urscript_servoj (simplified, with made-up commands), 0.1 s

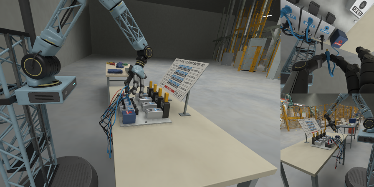R joints 15 30 23 112 -26 71 87, 544 -44 1050, -42 -29 -86, 45 -89 8, 5, tips 0 -14 175, 30 94 177, 0 15 177, -30 95 176. Torso joints 552. Base. Camera 417 -839 1309, 24 92 -32, 97 -23 5
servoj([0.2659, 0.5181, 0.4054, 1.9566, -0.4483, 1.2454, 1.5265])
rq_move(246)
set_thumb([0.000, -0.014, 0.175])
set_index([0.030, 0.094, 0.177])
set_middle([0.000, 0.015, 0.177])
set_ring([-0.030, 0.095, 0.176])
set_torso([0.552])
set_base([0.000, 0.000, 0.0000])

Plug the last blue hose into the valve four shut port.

servoj([0.2516, 0.5863, 0.3922, 1.9121, -0.4759, 1.2175, 1.5459])
rq_move(255)
set_thumb([0.000, 0.014, 0.160])
set_middle([0.000, -0.032, 0.146])
set_base([0.000, 0.000, 0.0002])
